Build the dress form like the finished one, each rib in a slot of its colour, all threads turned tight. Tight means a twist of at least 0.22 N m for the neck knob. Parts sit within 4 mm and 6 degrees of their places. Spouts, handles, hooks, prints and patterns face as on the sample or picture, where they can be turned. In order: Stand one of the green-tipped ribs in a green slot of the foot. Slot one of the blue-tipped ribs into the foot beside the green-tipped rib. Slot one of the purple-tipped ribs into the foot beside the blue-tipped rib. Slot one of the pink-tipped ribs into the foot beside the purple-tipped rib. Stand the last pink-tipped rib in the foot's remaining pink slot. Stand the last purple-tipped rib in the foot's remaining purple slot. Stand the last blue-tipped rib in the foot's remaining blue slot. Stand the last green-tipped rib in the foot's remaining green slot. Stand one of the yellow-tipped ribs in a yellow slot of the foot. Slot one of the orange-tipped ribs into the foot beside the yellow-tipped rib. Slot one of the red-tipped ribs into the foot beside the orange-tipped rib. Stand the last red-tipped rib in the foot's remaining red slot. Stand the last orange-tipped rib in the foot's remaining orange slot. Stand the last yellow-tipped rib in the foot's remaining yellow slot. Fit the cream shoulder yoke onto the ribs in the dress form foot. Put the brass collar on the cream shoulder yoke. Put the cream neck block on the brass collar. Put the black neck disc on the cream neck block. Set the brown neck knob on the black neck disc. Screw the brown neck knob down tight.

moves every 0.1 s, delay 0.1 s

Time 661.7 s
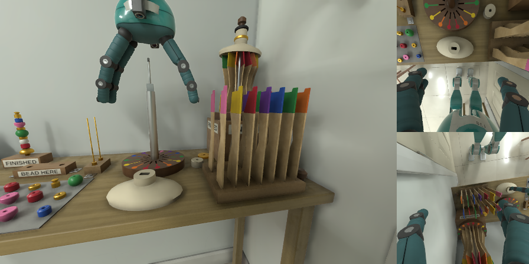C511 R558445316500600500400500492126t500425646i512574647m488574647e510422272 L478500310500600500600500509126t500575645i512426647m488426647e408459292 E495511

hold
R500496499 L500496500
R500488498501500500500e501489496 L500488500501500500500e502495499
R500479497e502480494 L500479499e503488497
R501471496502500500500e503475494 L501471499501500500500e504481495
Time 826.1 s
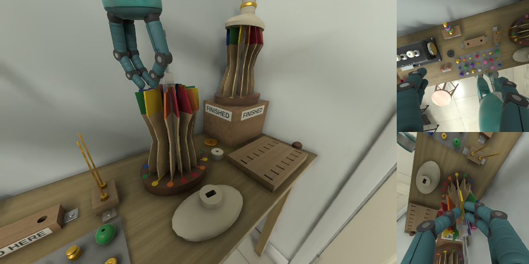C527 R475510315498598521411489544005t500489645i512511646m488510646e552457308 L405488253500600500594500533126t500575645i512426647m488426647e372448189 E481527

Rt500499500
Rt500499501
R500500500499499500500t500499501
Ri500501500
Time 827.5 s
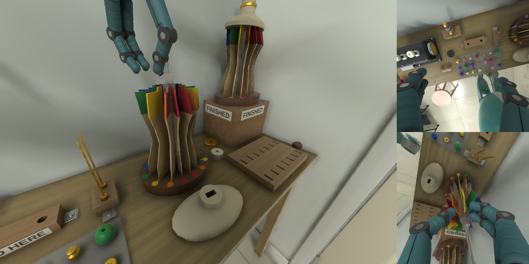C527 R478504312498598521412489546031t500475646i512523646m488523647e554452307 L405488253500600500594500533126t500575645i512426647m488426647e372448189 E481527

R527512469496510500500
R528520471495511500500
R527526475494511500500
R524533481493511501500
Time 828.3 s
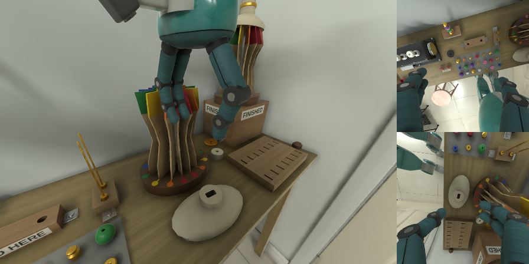C527 R499525293501600507430496571061t500460646i512539646m488539647e571463309 L405488253500600500594500533126t500575645i512426647m488426647e372448189 E481527

R512544504496510501500
R509543507497509501500
R506540508499507501500
R503531506500504500500
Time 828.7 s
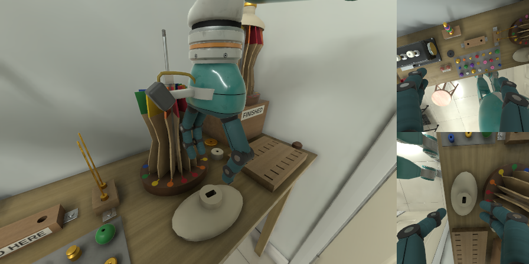C527 R504541294501600501440499580061t500460646i512539646m488539647e577474309 L405488253500600500594500533126t500575645i512426647m488426647e372448189 E481527

R501522503500502500500
R500511501
hold
hold
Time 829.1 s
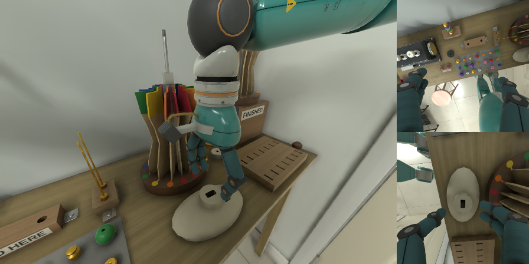C527 R505553296500600500445500584061t500460646i512539646m488539647e577480308 L405487253500600500594500533126t500575645i512426647m488426647e372448189 E481527

R501508501
R501516501
R501519500500501500500
R500518500
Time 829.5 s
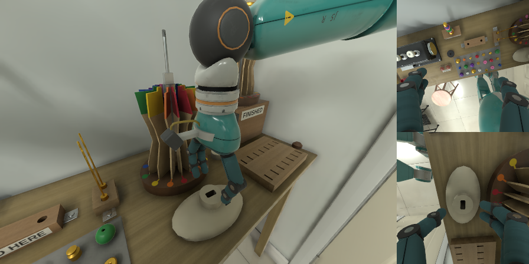C527 R505557296500600501445500584061t500460646i512539646m488539647e578482308 L405488253500600500594500533126t500575645i512426647m488426647e372448189 E481527

R500515500
R500512500
R500508500
R500505500
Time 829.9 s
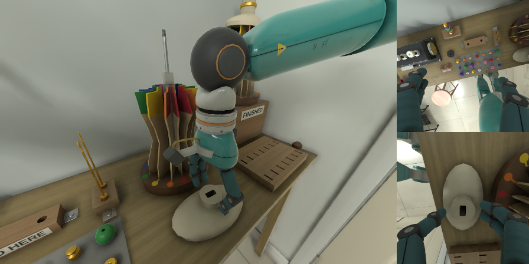C527 R505564296500600501446500584061t500460646i512539646m488539647e577486308 L405488253500600500594500533126t500575645i512426647m488426647e372448189 E481527

hold
hold
hold
Rt500505500i500495500m500495500
hold
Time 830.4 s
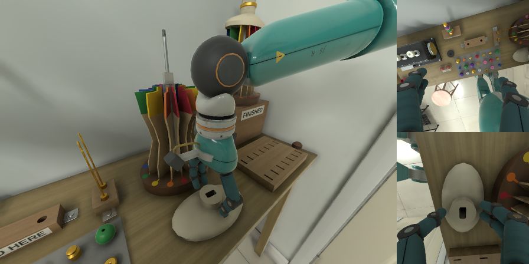C527 R505565296500600501446499584061t500460646i512539646m488539647e577487307 L405488253500600500594500533126t500575645i512426647m488426647e372448189 E481527

Rt500505500i500495500m500495500
Rt500505500i500495500m500495500
Rt500505500i500495500m500495500
Rt500505500i500495500m500495500
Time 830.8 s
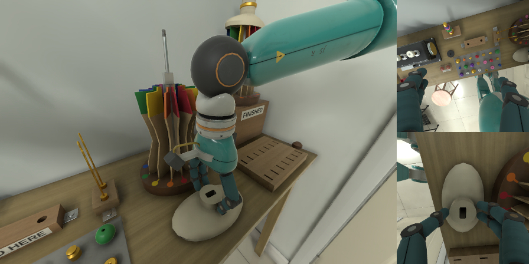C527 R505565296500600501446499584049t500467646i512533646m488533647e577487307 L405488253500600500594500533126t500575645i512426647m488426647e372448189 E481527

Rt500506500i500495500m500495500
Rt500500499i500495500m500495500
Rt500499500i500501500m500495500
Rt500506498i500497499m500497499
Rt500516496i500491498m500493498
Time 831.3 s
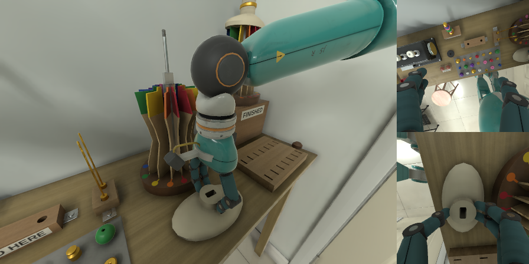C527 R505565296500600501446499584043t500468646i512529647m488527647e577487307 L405488253500600500594500533126t500575645i512426647m488426647e372448189 E481527

Rt500524493i500485496m500487496
R500498500t500523492i500483495m500484495
R500494500m500483495
R499487500i500482495
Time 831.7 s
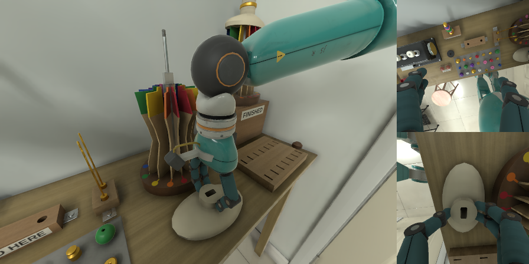C527 R505564296500600501446499584039t500472645i512529646m488528646e577487307 L405488253500600500594500533126t500575645i512426647m488426647e372448189 E481527

R499480500t500521493e500484502
R500480501e500485502
hold
R500498499
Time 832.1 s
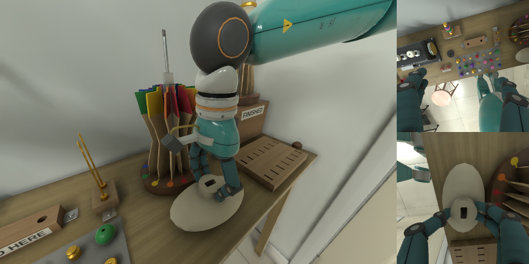C527 R505557297500600501446499584039t500472645i512529646m488528646e577482308 L405487253500600500594500533126t500575645i512426647m488426647e372448189 E481527

R500499500
hold
R500494500
R500484500
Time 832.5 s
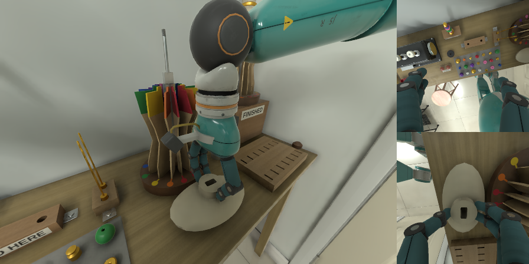C527 R505557296500600501446499584039t500472645i512529646m488528646e577481308 L405487253500600500594500533126t500575645i512426647m488426647e372448189 E481527

R500471501500499500500
R501458500500498500500
R501449500500498500500
R500445502500498500500
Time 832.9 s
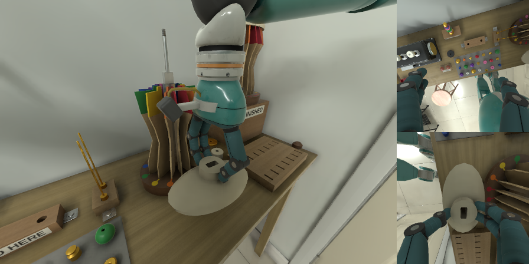C527 R506543296500600501444499583039t500472645i512529646m488528646e579475308 L405487253500600500594500533126t500575645i512426647m488426647e372448189 E481527

R500445503500497499500
R499444504e500467496
R497444506500498500500e499468496
R496445508500498500500e497472496
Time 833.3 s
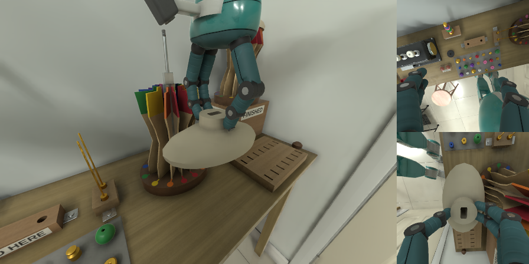C527 R505519298500600501442499581039t500472645i512529646m488528646e580462307 L405487253500600500594500533126t500575645i512426647m488426647e372448189 E481527

R495446511499498500500e494476496
R492445514500498500500e491475495
R490448516500498500500e486477496
R487450519e481478497
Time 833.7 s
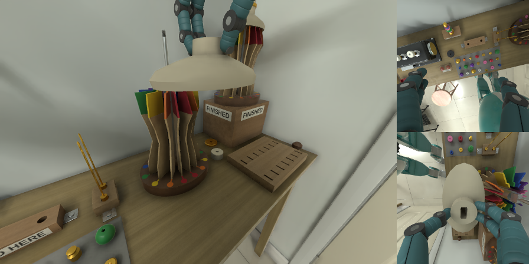C527 R503495303500600501439499579039t500472645i512529646m488528646e578450305 L405488253500600500594500533126t500575645i512426647m488426647e372448189 E481527

R484453524500499500500e477476496
R480456528500498500500e473472493
R477464530501498500500e469472491
R473475532501498500500e464479492
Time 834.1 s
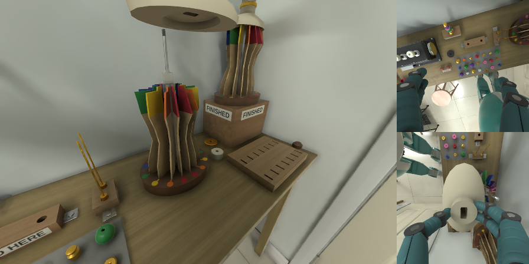C527 R495475313500600500437500578039t500472645i512529646m488528646e568439303 L405487253500600500594500533126t500575645i512426647m488426647e372448189 E481527

R473489531
R476500527501499500500
R482507519501499500500
R490511510
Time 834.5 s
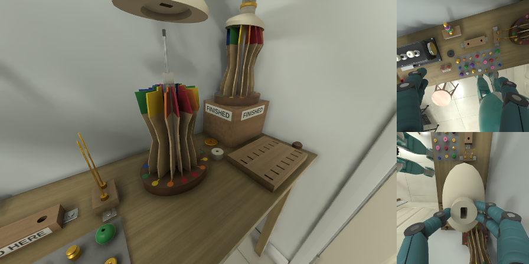C527 R484471325501600500435500576039t500472645i512529646m488528646e553435301 L405488253500600500594500533126t500575645i512426647m488426647e372448189 E481527

R496509504
R499504502
hold
hold
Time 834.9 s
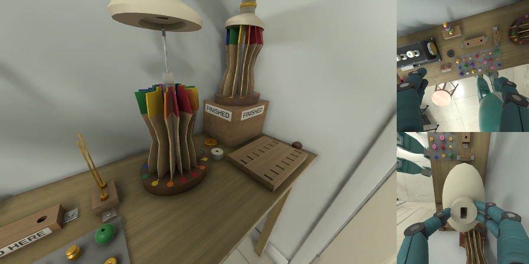C527 R482474327501600501435500576039t500472645i512529646m488528646e550437302 L405487253500600500594500533126t500575645i512426647m488426647e372448189 E481527

R500500500
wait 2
R500501500
R500503500
R500506500
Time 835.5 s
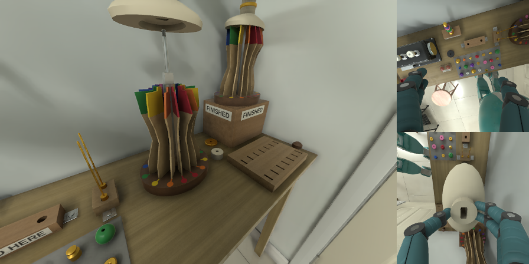C527 R482475327501600501435500576039t500472645i512529646m488528646e550437302 L405487253500600500594500533126t500575645i512426647m488426647e372448189 E481527

R500509500
R500513499
R500517499
R500519500
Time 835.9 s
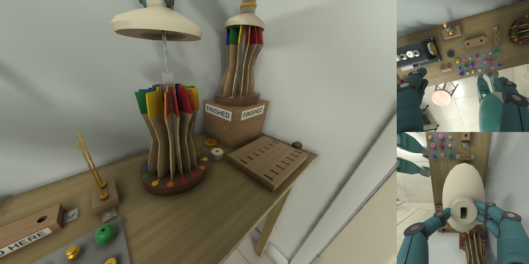C527 R482480327501600501435500576039t500472645i512529646m488528646e551439303 L405487253500600500594500533126t500575645i512426647m488426647e372448189 E481527

R500518500
R500518500
R500518500
R500519500
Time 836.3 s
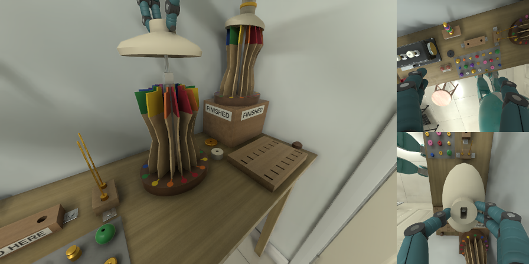C527 R482488327501600501435500576039t500472645i512529646m488528646e552443304 L405487253500600500594500533126t500575645i512426647m488426647e372448189 E481527

R500518500
R500515499
R500511499
R500505500
